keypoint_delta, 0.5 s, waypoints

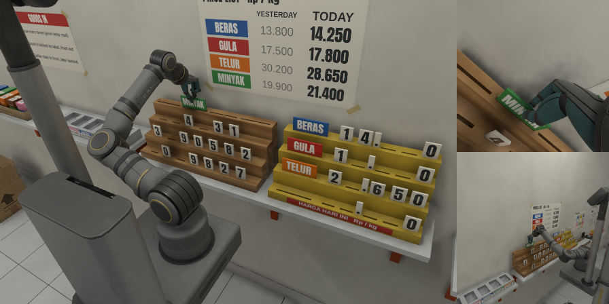R -175 513 1079, 3 100 5, 57 -6 82, 0, tips 13 30 104, 14 45 106, 6 36 60. Base. Camera 1585, -5 57 82, 100 9 0

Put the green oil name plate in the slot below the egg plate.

R498449478497501497502500504t500501500i500498499m500500500 B500500500
